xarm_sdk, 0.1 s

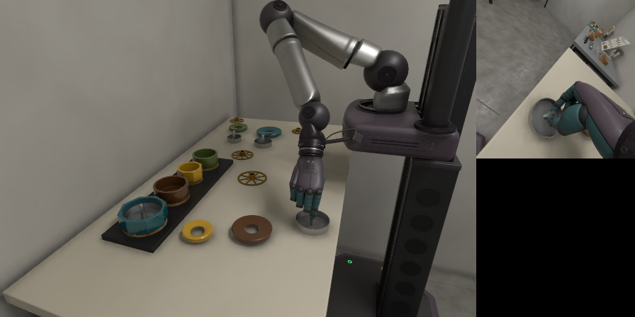R 193 344 41, 0 0 -100, -11 99 0, 0, tips 15 35 124, 16 56 125, 7 44 72, -10 40 63, -21 39 57. Base. Camera 111 988 490, 35 -83 -42, -93 -37 -5
arm.set_servo_cartesian([192.7, 343.6, 40.7, -179.9, 0.1, -174.0])
arm.set_gripper_position(2)
arm.move_thumb(15.0, 34.8, 124.0)
arm.move_index(16.1, 56.2, 125.1)
arm.move_middle(6.6, 43.7, 72.0)
arm.move_ring(-9.5, 40.0, 63.2)
arm.move_little(-20.8, 39.1, 56.6)
base.move(0.0, 0.0, 0.0)

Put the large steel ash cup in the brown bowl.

arm.set_servo_cartesian([192.8, 343.4, 48.5, -179.9, 0.1, -174.0])
arm.set_gripper_position(3)
arm.move_thumb(16.1, 48.7, 119.2)
arm.move_index(18.0, 43.6, 120.3)
arm.move_middle(6.3, 43.8, 69.7)
arm.move_ring(-9.5, 40.0, 61.2)
arm.move_little(-20.3, 39.1, 54.7)
base.move(-0.1, 0.2, 0.0)
